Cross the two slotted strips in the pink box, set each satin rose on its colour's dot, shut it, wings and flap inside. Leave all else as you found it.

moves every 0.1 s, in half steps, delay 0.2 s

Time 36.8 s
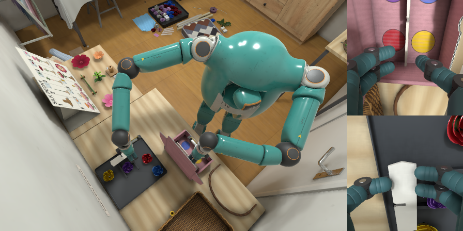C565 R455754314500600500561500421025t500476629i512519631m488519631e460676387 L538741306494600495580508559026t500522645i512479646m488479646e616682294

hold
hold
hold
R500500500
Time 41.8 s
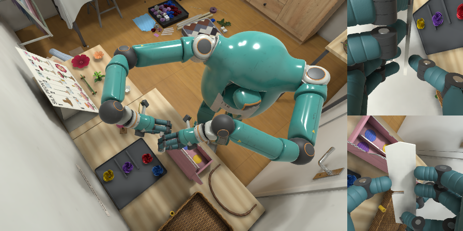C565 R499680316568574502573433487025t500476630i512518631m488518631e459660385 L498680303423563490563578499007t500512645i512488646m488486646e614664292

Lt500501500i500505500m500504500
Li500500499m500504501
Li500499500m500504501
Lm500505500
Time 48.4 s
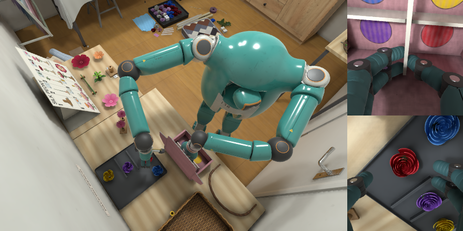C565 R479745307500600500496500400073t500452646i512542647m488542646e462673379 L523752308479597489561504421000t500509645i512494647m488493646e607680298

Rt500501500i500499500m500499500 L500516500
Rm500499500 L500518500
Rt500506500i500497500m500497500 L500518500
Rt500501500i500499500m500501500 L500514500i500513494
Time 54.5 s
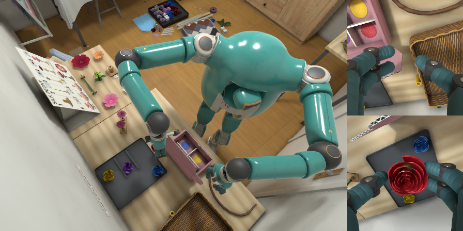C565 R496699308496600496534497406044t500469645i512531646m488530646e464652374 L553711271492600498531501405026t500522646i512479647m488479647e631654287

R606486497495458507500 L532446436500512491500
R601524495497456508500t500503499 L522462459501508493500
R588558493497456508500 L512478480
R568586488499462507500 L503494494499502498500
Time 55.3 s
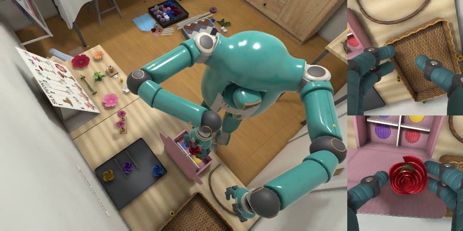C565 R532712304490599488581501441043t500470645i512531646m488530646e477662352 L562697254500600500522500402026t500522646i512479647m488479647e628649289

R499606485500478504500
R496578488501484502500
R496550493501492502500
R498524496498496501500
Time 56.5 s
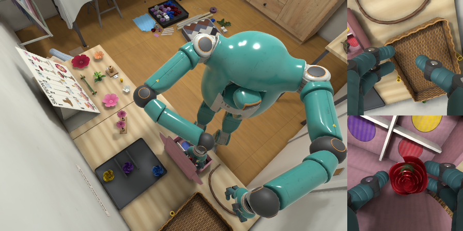C565 R531744299488598487591506458043t500470645i512530646m488530646e480677350 L562697254500600500522500402026t500522646i512479647m488479647e628649289

R499544498
R499530498
R500518500t500501500
Ri500499500m500499500
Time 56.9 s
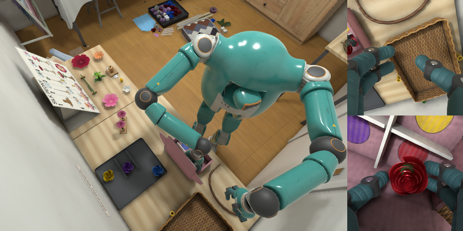C565 R530753298487598488591507459043t500470645i512530646m488530646e481682351 L562697254500600500522500402026t500522646i512479647m488479647e628649289

Rt500499500i500501500m500501500
Rt500498500i500503500m500503500
Rt500496500i500504500m500504500
Rt500496500i500505500m500505500
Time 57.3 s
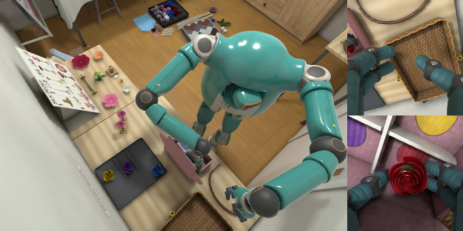C565 R530755298487598487591507459045t500469645i512531646m488531646e481683351 L562697254500600500522500402026t500522646i512479647m488479647e628649289

Ri500503500m500503500
Rt500498500
hold
R500492500
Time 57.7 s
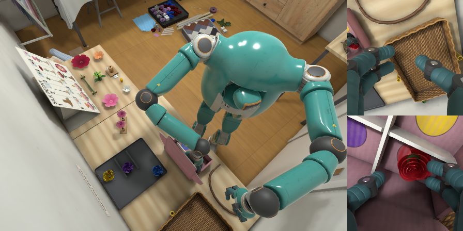C565 R530755298487598487591507459052t500466645i512535646m488534646e481683351 L562697254500600500522500402026t500522646i512479647m488479647e628649289

R501480502
R504462503t500499500
R505442506499502498500t500495500i500504500m500504500
R509420513501506497500t500494500i500505500m500505500
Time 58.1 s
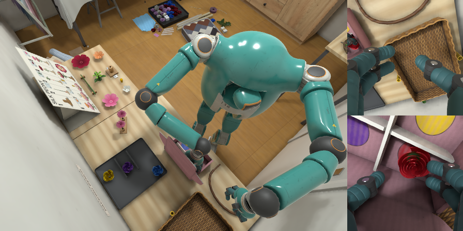C565 R531750298487598487591507459053t500465645i512535646m488535646e480680351 L562697254500600500522500402026t500522646i512479647m488479647e628649289

R510406520501510497500e490446498
R508394525502516495500e487438505
R501386529502520495500
R490384528501522493500
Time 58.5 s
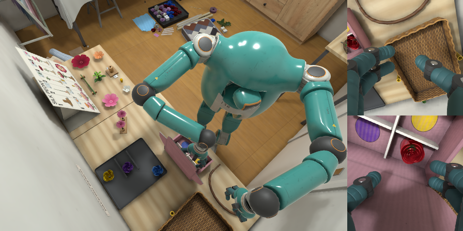C565 R533730302489599488588504452063t500460645i512539646m488539646e478669351 L562697254500600500522500402026t500522646i512479647m488479647e628649289

R477388525503524492500
R458394519504526491500
R439404513503528492500
R417426505503526492500
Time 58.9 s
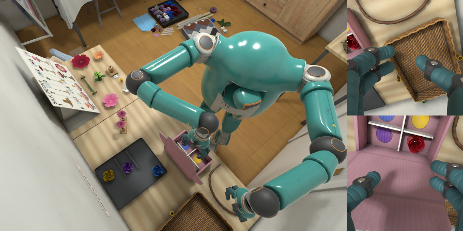C565 R528705308493599491578499437063t500459645i512540646m488539646e472657358 L562697254500600500522500402026t500522646i512479647m488479647e628649289

R402450497503524492500
R391478489503518494500
R385504483503510496500
R388528479504504498500e484508535
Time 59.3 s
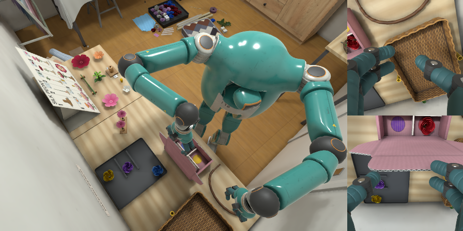C565 R507693308498600493565496424063t500459645i512540646m488539646e466652370 L562697254500600500522500402026t500522646i512479647m488479647e628649289

R392546479e490512523
R399560478503500501500
R406574479503502501500
R413582480503502501500
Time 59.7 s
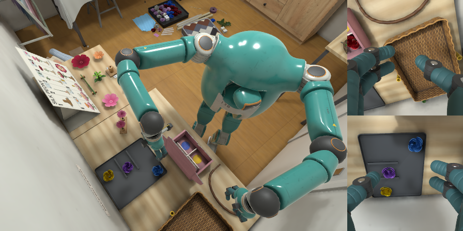C565 R483702303499600496564497423063t500459645i512540646m488539646e463655376 L562697254500600500522500402026t500522646i512479647m488479647e628649289

R420590480503500501500
R430596482
R438600485500502500500
R446602487503502501500
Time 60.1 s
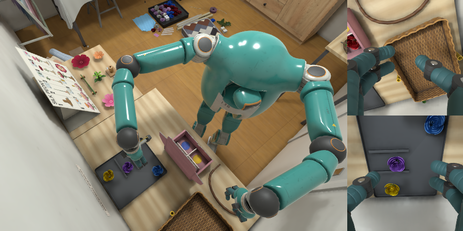C565 R465722299500600498563499423063t500459645i512540646m488539646e463664374 L562697254500600500522500402026t500522646i512479647m488479647e628649289

R456598489e512540476
R471574492
R482546496500500500500
R492520497
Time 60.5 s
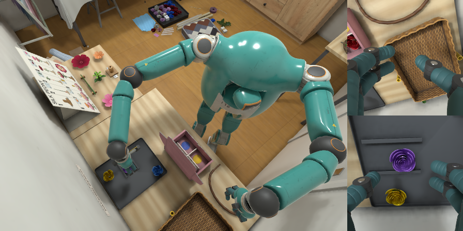C565 R455742297500600500563500422063t500459645i512540646m488539646e465674370 L562698254500600500522500402026t500522646i512479647m488479647e628649289

hold
hold
hold
R498512501
R498526501
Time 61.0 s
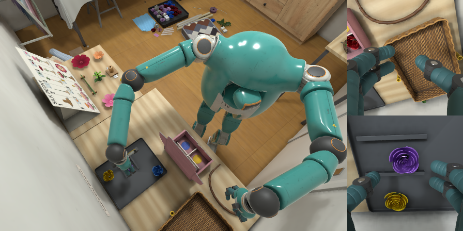C565 R454745296500600500563500422063t500459645i512540646m488539646e466675369 L562697254500600500522500402026t500522646i512479647m488479647e628649289

R497542499
R497552499t500501500i500499500m500500501
R498550501t500503500i500498500m500498500
R498540501t500500501i500500501m500500501
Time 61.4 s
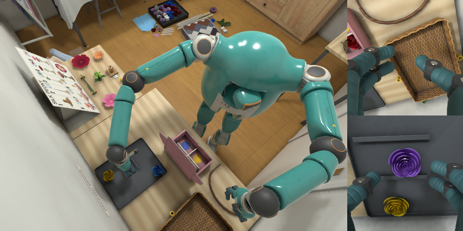C565 R454752296500600500563500422063t500459645i512540646m488539646e468680368 L562697254500600500522500402026t500522646i512479647m488479647e628649289

R500526500t500503500i500498500m500497500
R500516500t500500501i500499500m500499500
Ri500499500
R500502500t500499500m500501500
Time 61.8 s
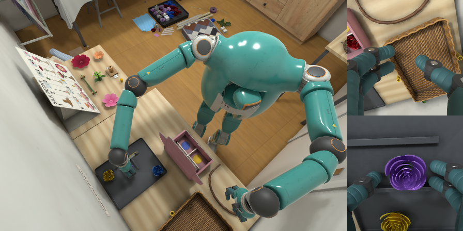C565 R454760296500600500563500422060t500461645i512539647m488538647e469683367 L562697254500600500522500402026t500522646i512479647m488479647e628649289

Rt500504500i500496500m500496500
Rt500507500i500493500m500494500
Rt500503500i500498500m500497500
Rt500503500i500497500m500497500
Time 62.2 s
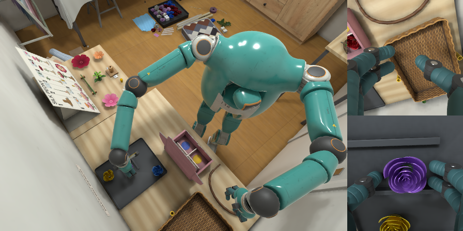C565 R454760296500600500563500422055t500464646i512536647m488535647e469683367 L562697254500600500522500402026t500522646i512479647m488479647e628649289

Rt500505500i500495500m500495500
hold
Rt500501500i500499500m500495500
Rt500503499i500498500m500499500
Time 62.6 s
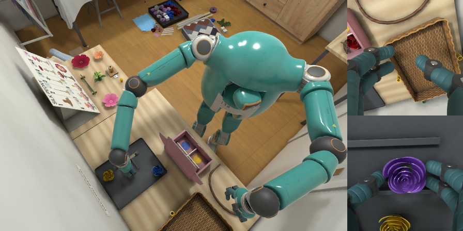C565 R454760296500600500563500422048t500467646i512532647m488532647e469683367 L562697254500600500522500402026t500522646i512479647m488479647e628649289

hold
R500496500t500505499i500497499m500499499
R500488500
R499478498m500498499
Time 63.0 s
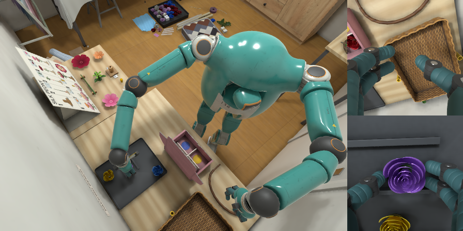C565 R454760296500600500563500422047t500468646i512532647m488531647e469683367 L562697254500600500522500402026t500522646i512479647m488479647e628649289

R499470498
R500472500
R501478502
R500488500
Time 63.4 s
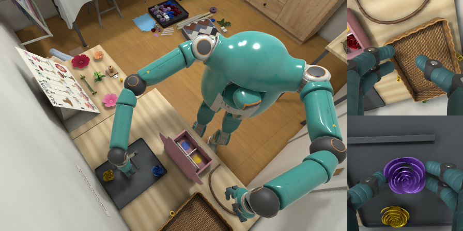C565 R453754296500600500563500422046t500468646i512532646m488531646e468680368 L562697254500600500522500402026t500522646i512479647m488479647e628649289

hold
hold
hold
R505484502
R512464505498498501500
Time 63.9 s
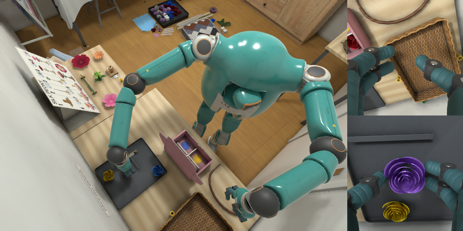C565 R453753296500600500563500422046t500468646i512532646m488531646e468680368 L562697254500600500522500402026t500522646i512479647m488479647e628649289

R521434510496496502500e481458528
R530414514496494502500
R538402521496492502500
R546400524496492502500
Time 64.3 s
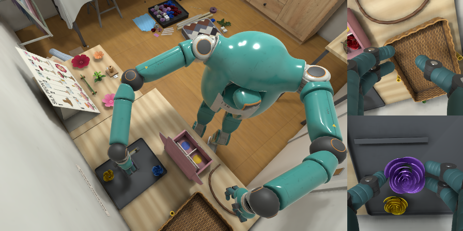C565 R457742298499600498564499423045t500469645i512532646m488531646e464672373 L562697254500600500522500402026t500522646i512479647m488479647e628649289

R551398525496492502500
R557402527496492502500
R562406529496492502500
R567410530496490500500e496454522
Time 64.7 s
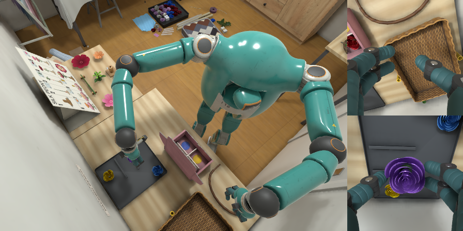C565 R467720303497600495569498428045t500469645i512532646m488531646e461661381 L562697254500600500522500402026t500522646i512479647m488479647e628649289

R576418533495488503500
R582424537495488503500
R587434538496490502500
R592450538497488504500
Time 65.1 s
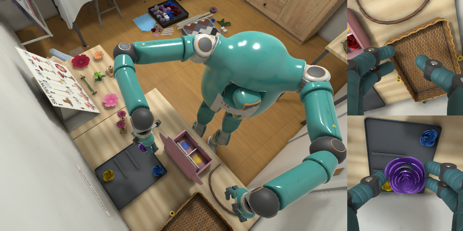C565 R483701310495599490575497434045t500469645i512532646m488531646e460652385 L562697254500600500522500402026t500522646i512479647m488479647e628649289

R598476537500488504500
R596502534503488505500
R585538526505488506500
R572568517506490508500
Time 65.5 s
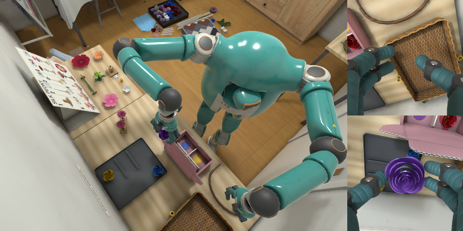C565 R504693319492599488580499440045t500469645i512532646m488531646e462650381 L562697254500600500522500402026t500522646i512479647m488479647e628649289

R553592506505492506500e516538449
R533606499505492504500
R517612494505494504500
R507614487505494504500
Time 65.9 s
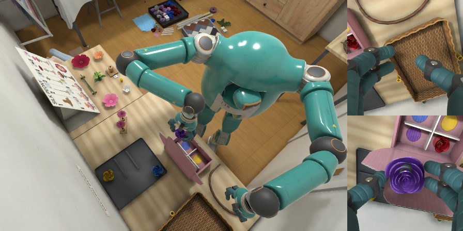C565 R518709322487599491584506446045t500469645i512532646m488531646e465658370 L562697254500600500522500402026t500522646i512479647m488479647e628649289

R499610485
R494600485501496502500
R494574489501496502500
R496546493501498502500
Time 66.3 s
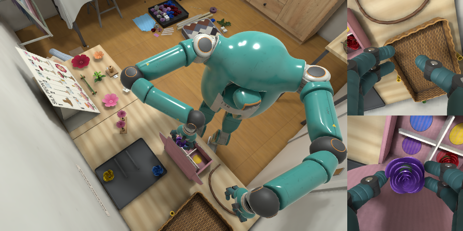C565 R519733319484599493586510450045t500469645i512532646m488531646e467672366 L562697254500600500522500402026t500522646i512479647m488479647e628649289

R498522496
hold
hold
hold
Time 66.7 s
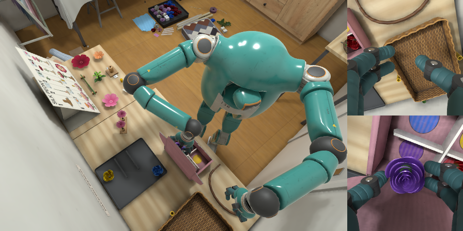C565 R518742317483598494586511451045t500469645i512532646m488531646e468675365 L562697254500600500522500402026t500522646i512479647m488479647e628649289

R496506497
R492518493501500502500
R492534493501502502500
R492544493501502502500
R495544496
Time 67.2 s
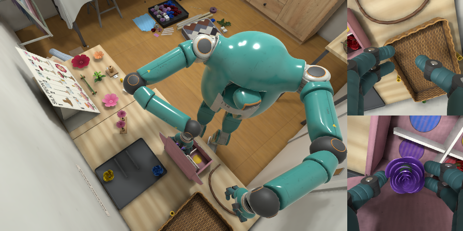C565 R517745317483598494586512451045t500469645i512532646m488531646e469677365 L562697254500600500522500402026t500522646i512479647m488479647e628649289

R499540498
R500530500
R500516500t500501500
R500506500i500499500m500499500
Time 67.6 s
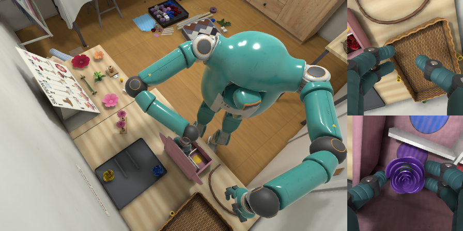C565 R516754316482598495586513450045t500469645i512532646m488531646e470682365 L562697254500600500522500402026t500522646i512479647m488479647e628649289

R500502500t500499500i500501500m500501500
Rt500498500i500503500m500503500
Rt500496500i500504500m500504500
Rt500496500i500504500m500504500
